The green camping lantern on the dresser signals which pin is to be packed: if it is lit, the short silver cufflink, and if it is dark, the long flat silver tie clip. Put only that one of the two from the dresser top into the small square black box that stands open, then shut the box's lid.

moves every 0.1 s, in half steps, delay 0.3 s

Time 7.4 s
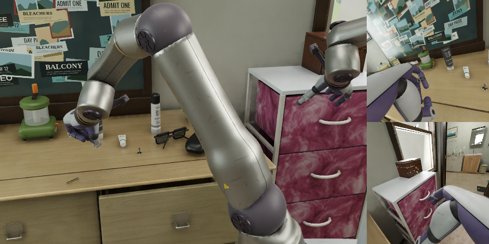C523 R599593519467575558587499550106t516488636i528615637m505616638r482616634 L432621495506595531573517433003t517467613i525432614m506464599r489469589

L463546479485500490500t500497499i500502499m500501498r500500498
L480524487491500495500t499500501i500497502m500500502r500499502
Lt500500501
Lt500501501m500499502r500500502
Li500499500
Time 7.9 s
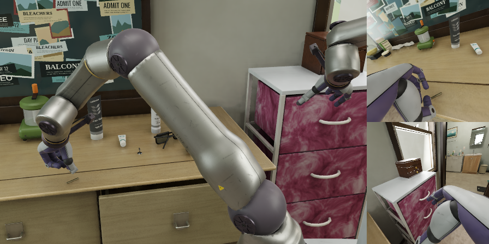C523 R599593519468575558587499550106t516488636i528615637m506616638r482616634 L419639487521597512571493430000t517465612i524435613m506464597r489469586

hold
L502508507
L505522517
L507534521
L506534518
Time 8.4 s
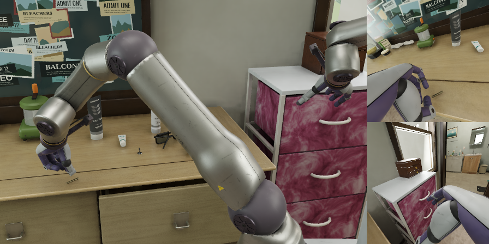C523 R599593519468575558587499550106t516488636i528615637m505616638r482616634 L419640487521597512571493430001t517466613i525432614m505463599r489469588

L504532514
L504530508
L503528502
L503526500
L500518500
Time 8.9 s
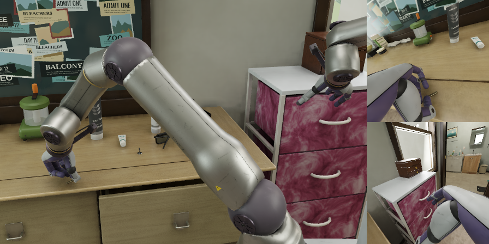C523 R599593519468575558587499550106t516488636i528615637m505616638r482616634 L420649492521597512571493430001t517466613i525432614m506463599r489469588

hold
L501506498498500499500
Li500499502
hold
Li500498502
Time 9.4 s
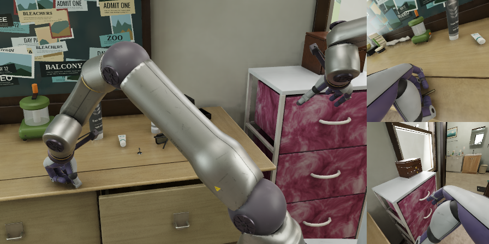C523 R599593519468575558587499550106t516488636i528615637m506616638r482616634 L420652492521597512572493430001t517466612i525433613m505463599r489469588

Lt500495501i500503502
L500504500t500495500
Li500504501
Lt500497500i500504501
Li500504501
Lt500498500i500504501
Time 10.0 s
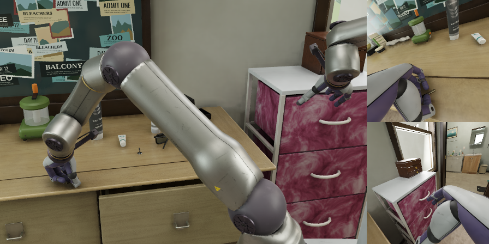C523 R599593519468575558587499550106t516488636i528615637m505616638r482616634 L420652492521597512572493431000t518462613i524436613m506463599r489469588

Lt500497500i500504501
Lt500497500i500504500
Lt500501500i500500499
Lt500499498i500501498m500502496r500501496
Lt500498498m500502495r500502495
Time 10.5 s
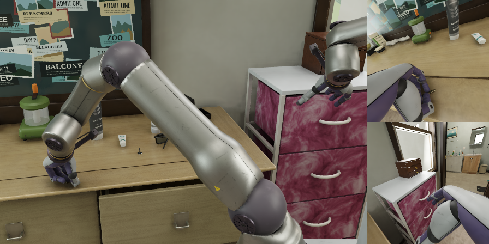C523 R599593519468575558587499550106t516488636i528615637m505616638r482616634 L420652492521597512572493431000t518459613i524443614m505463599r489469588

Li500502499m500502495r500501495
L500498500m500502495r500501495
L500490500m500502495r500501495
L500480500i500502500m500502495r500501495
L500472500t499500500i500501500m500501495r500500496
L500466500503500500500t500501500m500500497
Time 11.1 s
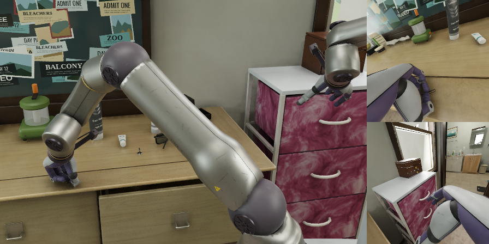C523 R599593519468575558587499550106t516488636i528615637m505616638r482616634 L420652492521597512572493431000t518458612i524442613m505466593r489471582

L500462500t500500501i500502499m500499499
L500470500t500499500m500499501r500500501
hold
Li500502499m500500501
Lm500500501r500500501
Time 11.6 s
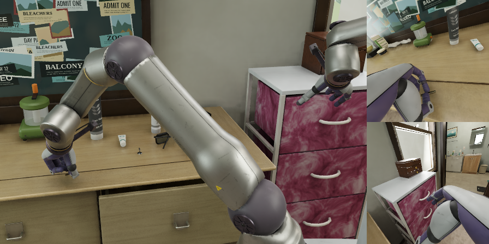C523 R599593519468575558587499550106t516488636i528615637m505616638r482616634 L420644492521597513572493430000t517459612i524443614m506467586r489471577

hold
L506488499500502503500
L514470498500506503500
L527444495501508506500
L539424493501512508500
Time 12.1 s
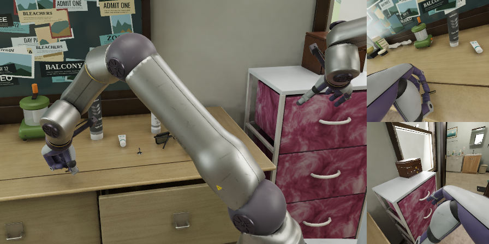C523 R599593519468575558587499550106t516488636i528615637m506616638r482616634 L420643492521597513571494430000t517458613i524443614m505467588r489472578

L550408488503514512500
L558402485502516514500
L569400490502522514500
L573408501503526515500
L578414518504530518500
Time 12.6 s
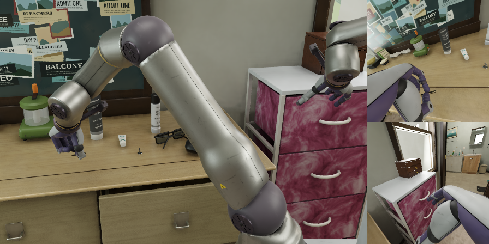C523 R599593519468575557587499550106t516488636i528615637m506616638r482616634 L428627490515598512565499424000t517458613i524443614m505467588r489472578

L581424536501536518500i500503498
L586436555501540518500t501498499m500500499r500500499
L585454573498542519500i500504498m500501498r500500498
L581470584496540518500i500504497m500501496r500500496
L581482592496538518500t500497499m500501496r500500496
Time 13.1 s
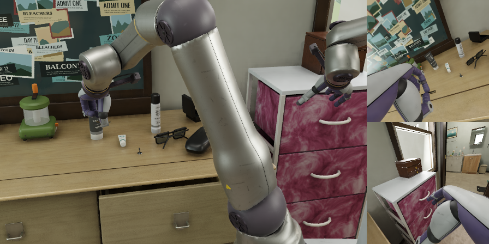C523 R599593519468575558587499550106t516488636i528615637m505616638r482616634 L450600494500599512540511409000t517458613i524443614m506467588r489472578

L578490595497538520500m500500497r500500497
L578494598497536520500m500500498r500500498
L577494596498534519500
L578496595500532520500
L577498594501528521500
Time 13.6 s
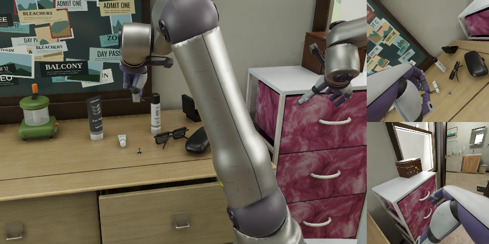C523 R599593519468575558587499550106t516488636i528615637m505616638r482616634 L469594515487599510506511401000t517458613i524443614m506468584r489471574

L577498594503526522500
L578500595503526522500
L575504595505524522500
L571512597505520522500
L567520596504518521500
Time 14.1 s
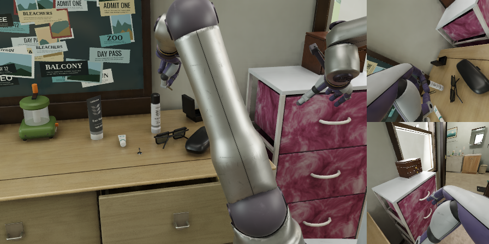C523 R599593519468575558587499550106t516488636i528615637m506616638r482616634 L489593541470594514476507403000t517459613i524443614m505468583r489471573

L560530598505514519500
L552540599506510518500
L543550600506508515500
L539556599507506513500
L532560599509504512500
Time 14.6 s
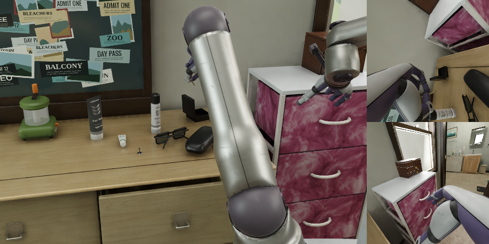C523 R599593519468575558587499550106t516488636i528615637m505616638r482616634 L507596567455586523458503409000t517459613i524443614m505468583r489471573

L525564601511502511500
L518568600513498510500
L514572595514496508500
L511578586514496508500
L509578573514496508500
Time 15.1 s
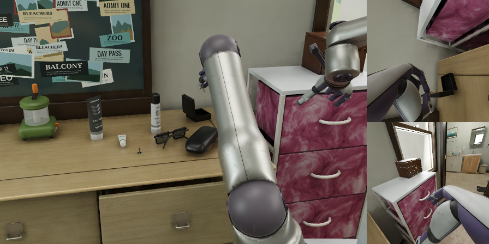C523 R599593519468575558587499550106t516488636i528615637m505616638r482616634 L517611595446579530454502411000t517459613i524443614m505468583r489471573

L506568553512498507500
L503552535509498507500
L498526519
L500512510
L498502503503500500500t500497498i500503498
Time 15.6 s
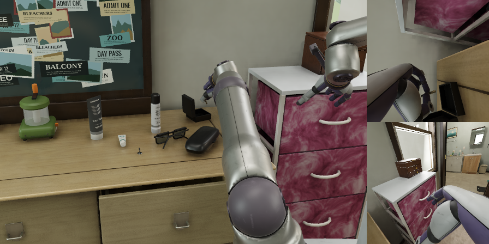C523 R599593519468575558587499550106t516488636i528615637m506616638r482616634 L521631616439570536457509410000t517459613i524443614m505468583r489471573

Lt500498499i500502499m500500502r500500502
Lm500500503r500500503
Lm500499504r500500504
L493506499497498500500m500499503r500500503
L482514496497494500500
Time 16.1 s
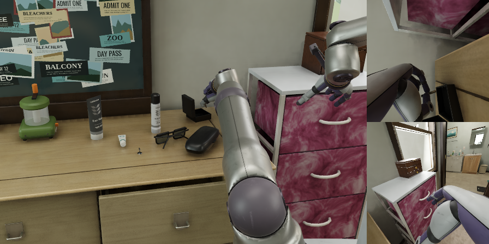C523 R599593519468575558587499550106t516488636i528615637m505616638r482616634 L521634617438569538457510410000t517459613i524443614m506468584r489472574

L479524494497494500500
L479532494496494499500
L490536497496496499500
L497532498
L498522499
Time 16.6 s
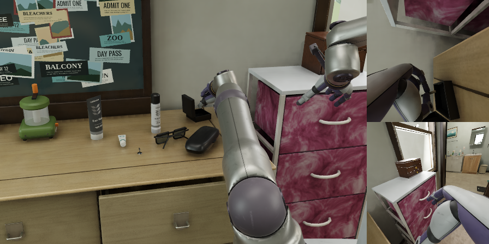C523 R599593519468575558587499550106t516488636i528615637m506616638r482616634 L518637616437569534460509409000t517459613i524443614m506467587r489472577

hold
hold
hold
Lt500499499m500500501r500500501
Lt500499500i500501500
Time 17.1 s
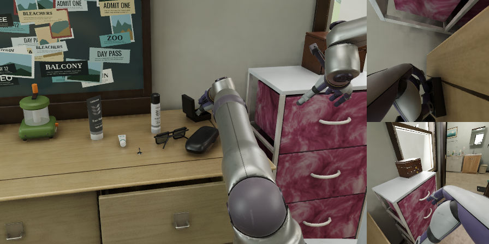C523 R599593519468575558587499550106t516488636i528615637m506616638r482616634 L516643616436570532461507408000t517459613i524443614m505467587r489472577

Lt500501500i500499500m500500499r500500499
Lt500502500i500498500m500500499r500500499
Lt500503500i500497500
Lt500506501i501492500m500499505r500499505
Lt500504501m500498508r500499508
Lt500502500m500498509r500498508
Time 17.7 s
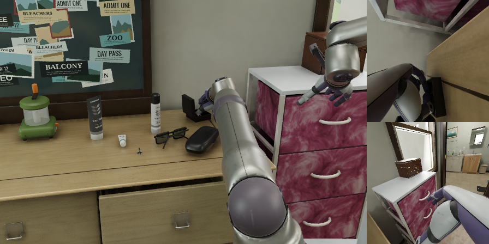C523 R599593519468575558587499550106t516488636i528615637m506616638r482616634 L516643616437570532461507408000t517459613i524442614m505467587r489472577

Lt500500499m500498506r500499506
Lm500499504
Lm500499502
hold
L500496500r500499501
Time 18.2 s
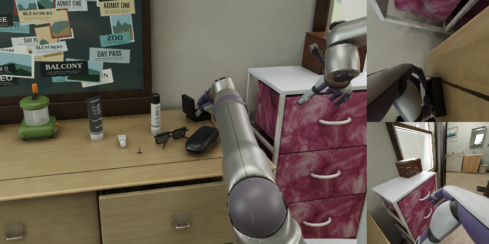C523 R599593519468575558587499550106t516488636i528615637m506616638r482616634 L516643616437570532461507408000t518464613i524434614m505465596r489470586

L500480500
L501464498
L500460490497502500500
L500464477492504501500
L498468458486506502500
L497474436482508501500
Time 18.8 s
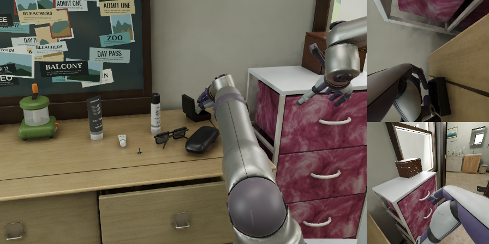C523 R599593519468575558587499550106t516488636i528615637m506616638r482616634 L517638616437570532461507408000t518464613i524434614m505464598r489469588

L494478414477510500500
L495480399477510500500
L491480391477510500500
L479476394481506498500
L453462430494500498500
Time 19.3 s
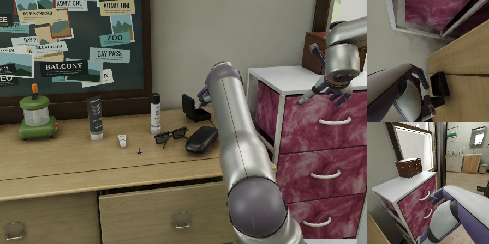C523 R599593519468575557587499550106t516488636i528615637m505616638r482616634 L516632602438573527455495411000t518464613i524434614m506464598r489469588

L434456484508494496500
L443470547515490497500
L457488591521488499500
L469502603523488500500
L469500590523490500500
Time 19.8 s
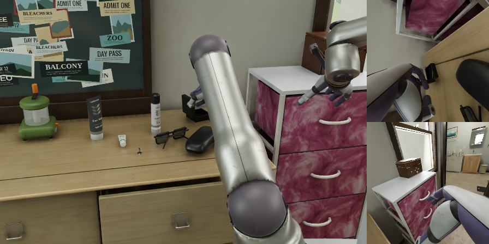C523 R599593519467575557587499550106t516488636i528615637m505616638r482616634 L508623583439576524452488413000t518464613i524434614m505464598r489469588

L479500565517494501500
L486500540512496501500
L494500521
hold
L499500502502500501500
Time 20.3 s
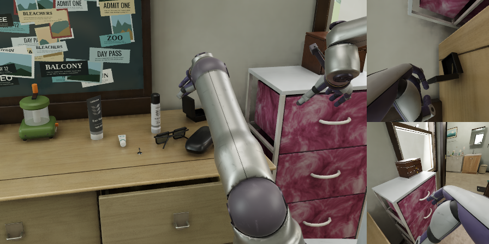C523 R599593519468575558587499550106t516488636i528615637m506616638r482616634 L498621605437571531461505408000t518464613i524434614m505464598r489469588

hold
hold
L500510503
L500520503
L499524502
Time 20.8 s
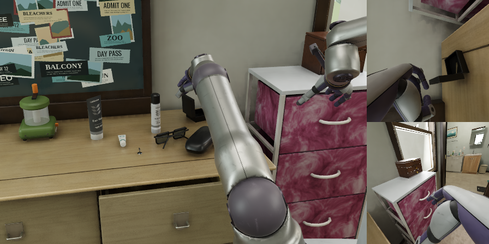C523 R599593519468575558587499550106t516488636i528615637m506616638r482616634 L497621607436570532461507408000t518464613i524434614m505464598r489469588

L502520501
L512510507500500503500
L524504514502500504500
L535504520503502505500i500498501
L541508522504502508500
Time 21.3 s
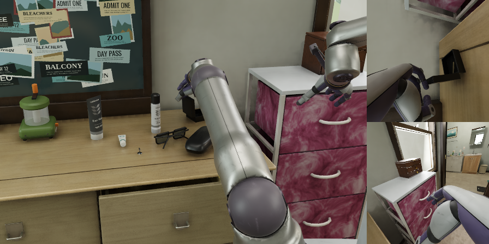C523 R599593519468575558587499550106t516488636i528615637m505616638r482616634 L497625607436570532462507408000t518464613i524435614m506464598r489469588

L546516526505502509500i500497503
L547526527507500508500i500497503
L541532525507498498500
L537538521507498488500
L529542518505498494500
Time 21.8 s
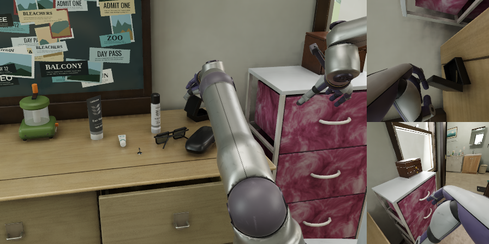C523 R599593519468575558587499550106t516488636i528615637m505616638r482616634 L507626613433565536460509409000t518464613i524434614m506464598r489469588

L523542513504500508500i500501499
L517534508500504526500
L506522505498504534500
L506514505498504532500
L503508502500504523500
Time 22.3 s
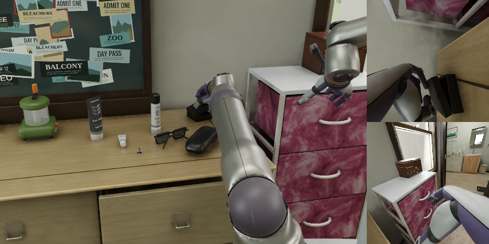C523 R599593519468575558587499550106t516488636i528615637m506616638r482616634 L515636618433564537462513409000t518464613i525433615m506464598r489469588

L502508501499502512500
hold
hold
hold
L500492497t500506501i501492501
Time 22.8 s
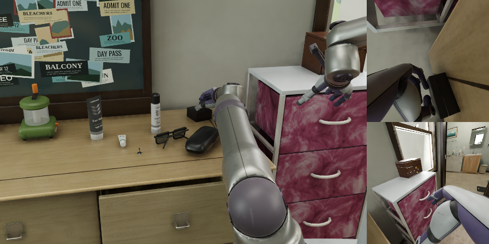C523 R599593519468575558587499550106t516488636i528615637m505616638r482616634 L516638619421548539457503410000t518464613i524435613m506464598r489469588

L501474493499500502500t500509502i501486501
L502454478496496502500t500508502
L504444462490494500500t500504500i501496500
L505440442486492499500
L504446427484488500500
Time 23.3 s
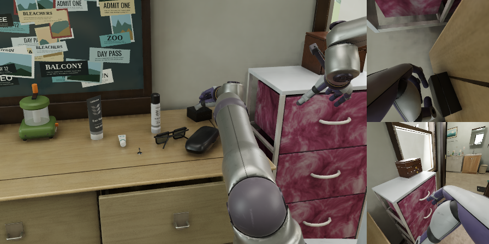C523 R599593519468575558587499550106t516488636i528615637m505616638r482616634 L516634618421547538457502410010t517471614i525425614m505464598r489469588

L504450424487488500500i500501500
L503458431487488500500
L502468448490490500500
L503480467493492499500
L500492484
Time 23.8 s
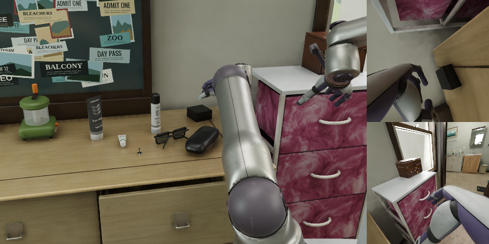C523 R599593519468575557587499550106t516488636i528615637m506616638r482616634 L517620601418551526465492407013t517473614i525423614m505464598r489469588

L499498494
hold
hold
hold
hold
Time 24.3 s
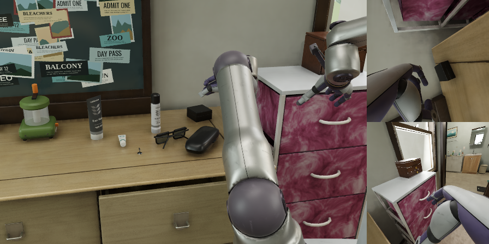C523 R599593519468575558587499550106t516488636i528615637m506616638r482616634 L517616595417552521469488406013t517473614i525424614m505464598r489469588

hold
hold
hold
hold
hold
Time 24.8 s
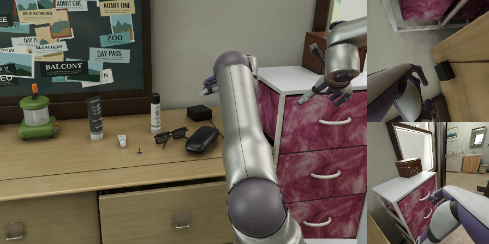C523 R599593519468575558587499550106t516488636i528615637m506616638r482616634 L517616594417552521469488406013t517473614i525424614m506464598r489469588

hold
hold
hold
hold
hold
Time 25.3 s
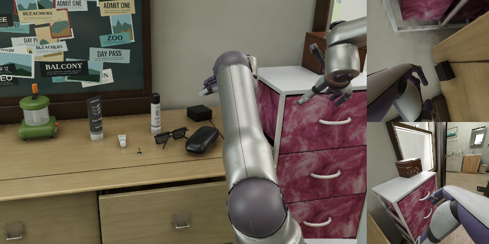C523 R599593519468575558587499550106t516488636i528615637m506616638r482616634 L517616594417552520469488406013t517473614i525424614m506464598r489469588

done
